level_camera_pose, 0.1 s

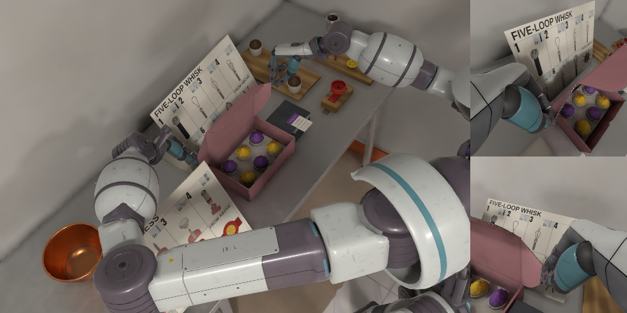R 15 1147 1122, -43 87 -23, -82 -27 51, 0, tips 20 46 152, 27 62 154, 9 54 85. L -247 1153 828, 65 76 -1, 36 -32 -87, 0, tips 19 -48 153, 26 -61 154, 9 -55 86. Base. Camera 2159, -8 81 58, 99 10 0
R504787531457587477418473551000t500500500i500500500m500500500 L438788457565576499536468413000t500500500i500500500m500500500 B500500500

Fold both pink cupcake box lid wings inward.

R505787526457587477424479562000t500503499i500504500 L442788457564576499545461420000t504492498i501505498m500500497
